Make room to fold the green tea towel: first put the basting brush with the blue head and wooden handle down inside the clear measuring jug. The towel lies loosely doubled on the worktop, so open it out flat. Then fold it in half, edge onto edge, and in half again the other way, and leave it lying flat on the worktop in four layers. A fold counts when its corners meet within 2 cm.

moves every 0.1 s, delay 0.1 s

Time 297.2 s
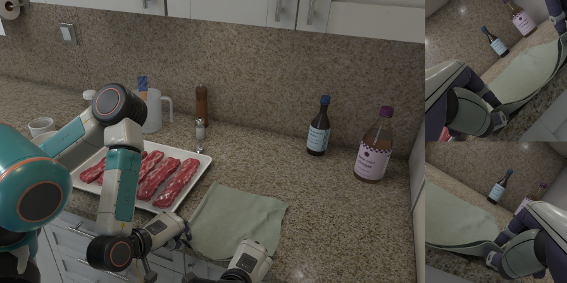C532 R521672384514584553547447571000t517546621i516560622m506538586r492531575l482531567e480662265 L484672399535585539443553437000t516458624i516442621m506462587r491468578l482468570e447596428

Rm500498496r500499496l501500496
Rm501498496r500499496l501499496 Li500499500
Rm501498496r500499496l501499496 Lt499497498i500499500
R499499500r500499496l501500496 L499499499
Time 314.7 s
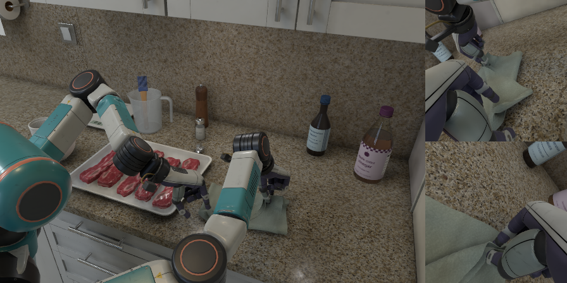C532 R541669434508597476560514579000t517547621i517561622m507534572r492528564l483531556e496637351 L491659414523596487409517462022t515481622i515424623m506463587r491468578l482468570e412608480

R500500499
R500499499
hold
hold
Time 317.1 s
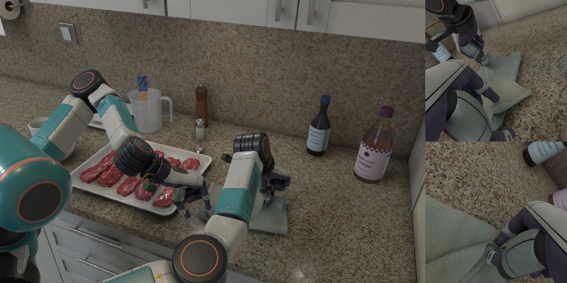C532 R541669434508597476560514578000t517547621i517561622m507534572r492528564l483531556e496637351 L491659414523596487409517462022t515481622i515424623m506463587r491468578l482468570e413608480

hold
hold
hold
hold
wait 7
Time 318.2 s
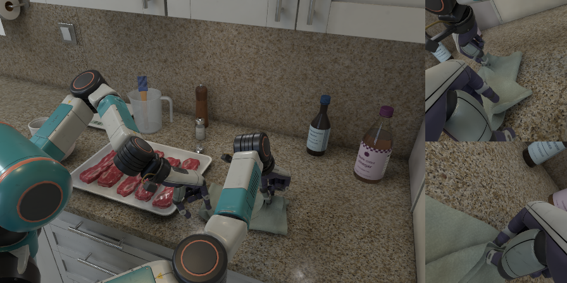C532 R541669434508597476560514578000t517547621i517561622m507534572r492528564l483531556e496637351 L491659414523596487409517462022t515481622i515424623m506463587r491468578l482468570e413608480

hold
hold
R499499500
R501500499
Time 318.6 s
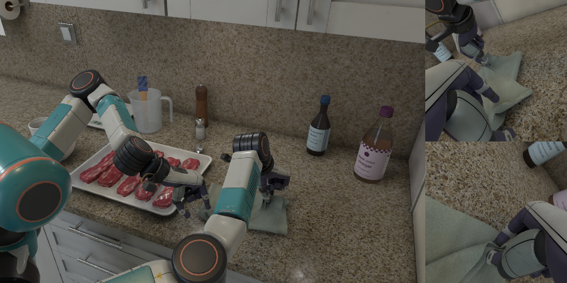C532 R541669434508597476560514579000t517547621i517561622m507534572r492528564l483531556e496637351 L491659414523596487409517462022t515481622i515424623m506463587r491468578l482468570e412608480

hold
hold
hold
hold
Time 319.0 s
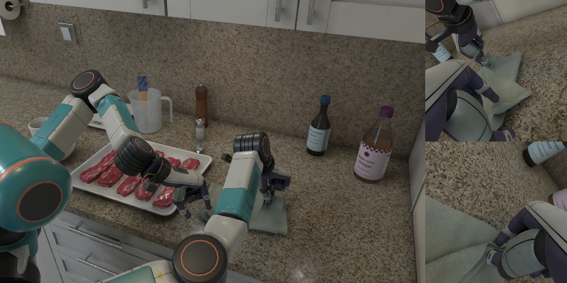C532 R541669434508597476560514578000t517547621i517561622m507534572r492528564l483531556e496637351 L492659414523596487409517462022t515481622i515424623m506463587r491468578l482468570e413608480

hold
R499499501
hold
hold
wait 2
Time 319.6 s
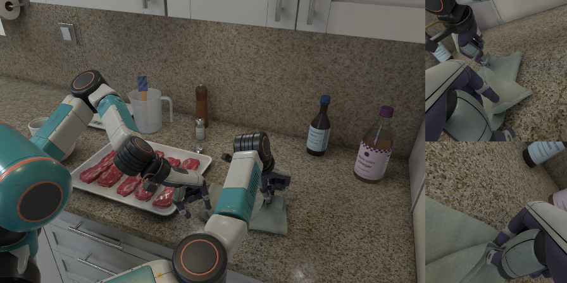C532 R541669434508597476560514578000t517547621i517561622m507534572r492528564l483531556e496637351 L491659414523596487409517462022t515481622i515424623m506463587r491468578l482468570e413608480

hold
hold
hold
hold
hold
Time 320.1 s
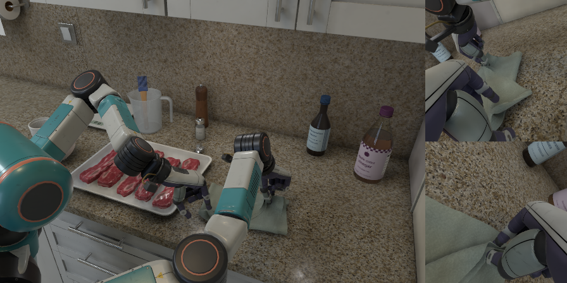C532 R541669434508597476561514578000t517547621i517561622m507534572r492528564l483531556e496637351 L492660414523596487409517462022t515481622i515424623m506463587r491468578l482468570e413608480

hold
R500500501
hold
hold
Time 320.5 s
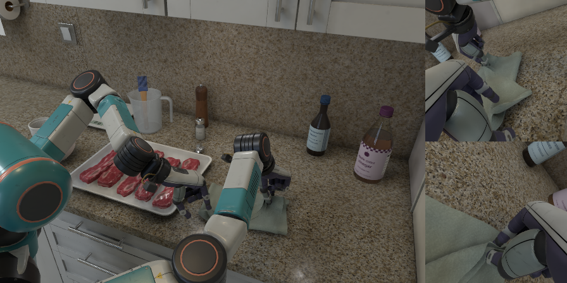C532 R541669434508597476560514578000t517547621i517561622m507534572r492528564l483531556e495637351 L491659414523596487409517462022t515481622i515424623m506463587r491468578l482468570e413608480

hold
hold
hold
hold
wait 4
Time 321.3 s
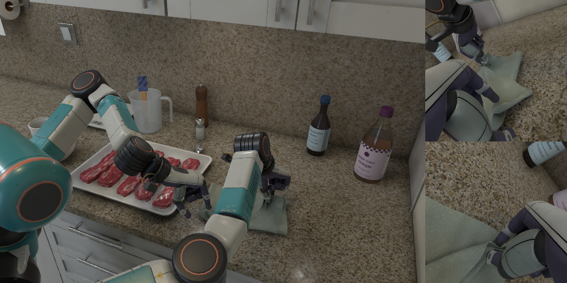C532 R541669434508597476560514579000t517547621i517561622m507534572r492528564l483531556e496637351 L491659414523596487409517462022t515481622i515424623m506463587r491468578l482468570e413608480

hold
hold
hold
hold
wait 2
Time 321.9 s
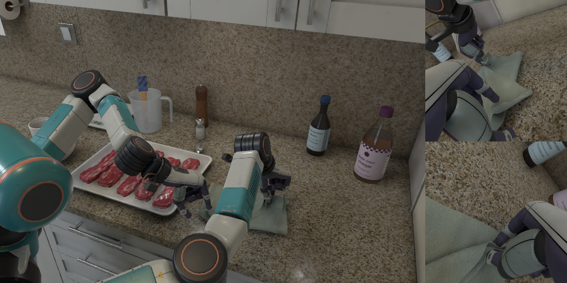C532 R541669435508597476560514579000t517547621i517561622m507534572r492528564l483531556e496637351 L492660414523596487409517462022t515481622i515424623m506463587r491468578l482468570e413608480

hold
hold
R500499498
hold
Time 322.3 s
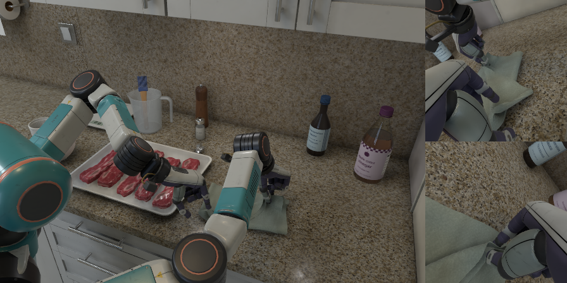C532 R541669435508597476560514579000t517547621i517561622m507534572r492528564l483531556e495637351 L491660414523596487409517462022t515481622i515424623m506463587r491468578l482468570e412608480

hold
hold
hold
hold
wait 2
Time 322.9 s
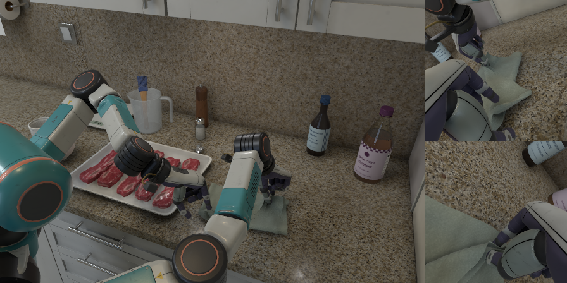C532 R541669434508597476561514578000t517547621i517561622m507534572r492528564l483531556e496637351 L492659414523596487409517462022t515481622i515424623m506463587r491468578l482468570e413608480

hold
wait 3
L507503499500499501500t500499500i500504500
L515507497501499504500t500495500i500506500
L522510495501500506500e521499487
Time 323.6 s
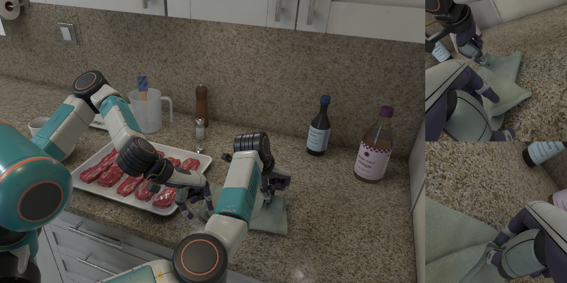C532 R541669434508597476560514578000t517547621i517561622m507534572r492528564l483531556e496637351 L494661413522597488409516462020t515480622i515427623m506463587r491468578l482468570e414608479

L525511494501500506500t500499500i500504500e523499485
R500500501 L526512495501500506500t500498500i500501500e524501484
L525511495501499506500t500498500
L521509496501499505500i500499500
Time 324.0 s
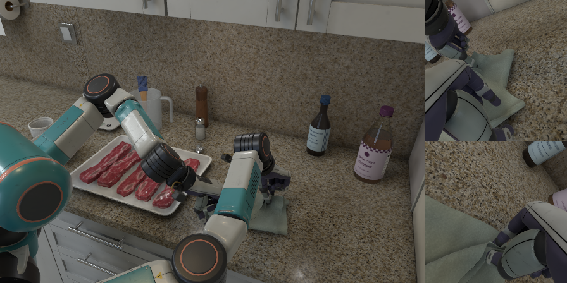C532 R541669434508597476560514578000t517547621i517561622m507534572r492528564l483531556e495637351 L504666411512599489408507462015t515477622i515431623m506464587r491468578l482468570e424608473

L516507497501500504500
R499499500 L508504498
hold
R500499499 L500499499
